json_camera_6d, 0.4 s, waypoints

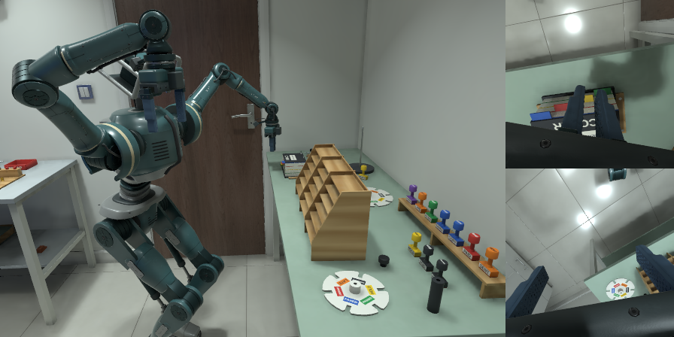R -201 -111 777, 4 94 33, 34 -33 88, 110. L 104 -102 1691, 5 94 33, 37 -32 87, 14. Base. Camera 594, -4 -94 -33
{"right": {"position": [-0.201, -0.111, 0.777], "rotation": [-0.940, -0.077, 0.331, 0.338, -0.327, 0.882], "gripper": 0.110}, "left": {"position": [0.104, -0.102, 1.691], "rotation": [-0.927, -0.079, 0.368, 0.373, -0.322, 0.870], "gripper": 0.014}, "base": [0.000, 0.000, 0.000]}

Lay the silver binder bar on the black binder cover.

{"right": {"position": [-0.201, -0.111, 0.777], "rotation": [-0.940, -0.078, 0.331, 0.338, -0.327, 0.882], "gripper": 0.110}, "left": {"position": [0.104, -0.102, 1.691], "rotation": [-0.927, -0.078, 0.368, 0.373, -0.322, 0.870], "gripper": 0.014}, "base": [0.023, 0.070, -0.002]}
